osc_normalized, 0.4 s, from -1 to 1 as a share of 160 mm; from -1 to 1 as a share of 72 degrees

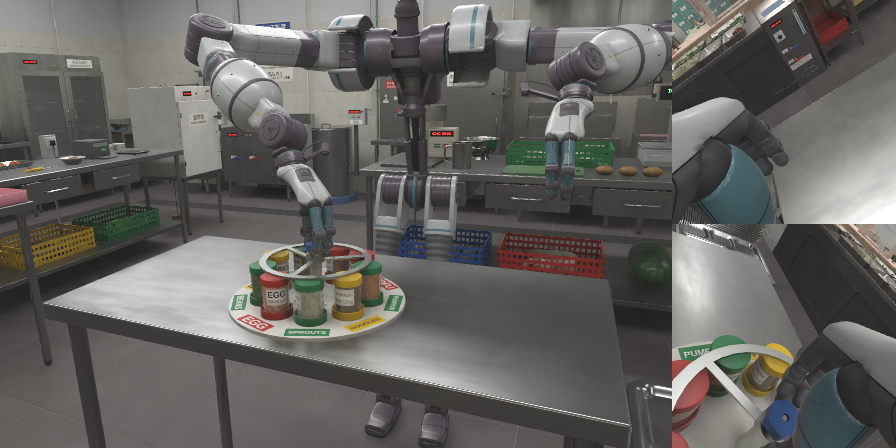R 724 -23 130, 1 -1 -100, 69 72 0, 50, tips 21 23 153, 30 93 155, 6 93 154. L 579 439 249, 1 0 -100, -100 0 -1, 75, tips 21 -11 153, 30 -105 155, 6 -106 155. Base. Camera 1666 423 445, -89 -37 -25, -38 92 -3

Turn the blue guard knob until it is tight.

[0.009, -0.001, 0.000, -0.002, -0.003, 0.205, 0.16, 0.000, 0.000, 0.000, 0.000, 0.000, 0.000, 0.000, 0.000, 0.000, 0.000, 0.000, 0.000, 0.000, 0.000, 0.000, -0.26, 0.000, 0.000, 0.000, 0.000, 0.000, 0.000, 0.000, 0.000, 0.000, 0.000, 0.000, 0.000]
